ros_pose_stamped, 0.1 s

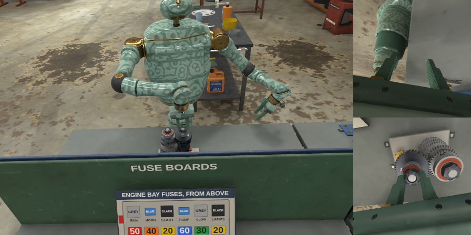R 465 -66 233, 0 1 -100, -10 -100 -1, 29. L 274 431 82, -15 -56 -81, 96 -27 1, 57. Base. Camera 1413 -235 1018, -79 12 -60, 18 98 -5
right_pose: {position: {x: 0.4648, y: -0.0663, z: 0.2329}, orientation: {x: -0.999, y: 0.050, z: -0.001, w: 0.006}}
right_gripper: {position: 0.0293}
left_pose: {position: {x: 0.2745, y: 0.4305, z: 0.0815}, orientation: {x: 0.761, y: 0.573, z: -0.241, w: 0.187}}
left_gripper: {position: 0.0570}
base: {forward: 0.0000, left: 0.0000, turn_left: 0.000}

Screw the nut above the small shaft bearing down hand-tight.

right_pose: {position: {x: 0.4643, y: -0.0664, z: 0.2327}, orientation: {x: -0.962, y: 0.273, z: 0.001, w: 0.003}}
right_gripper: {position: 0.0000}
left_pose: {position: {x: 0.2744, y: 0.4303, z: 0.0816}, orientation: {x: 0.761, y: 0.573, z: -0.241, w: 0.187}}
